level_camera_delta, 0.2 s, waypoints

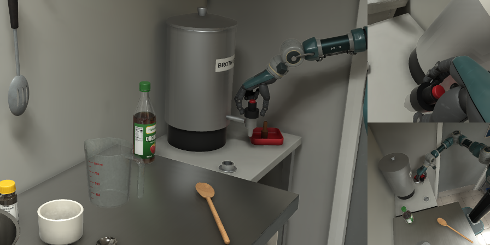R 239 628 1835, -1 100 -1, -97 -1 25, 49, tips 15 15 125, 24 79 126, 6 78 126, -10 40 66, -21 39 59. Base. Camera 776, 1 35 94, 100 -3 0

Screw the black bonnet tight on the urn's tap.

R500500500500509500491t500505500i500496500m500496500r500500500l501500499 B500500500
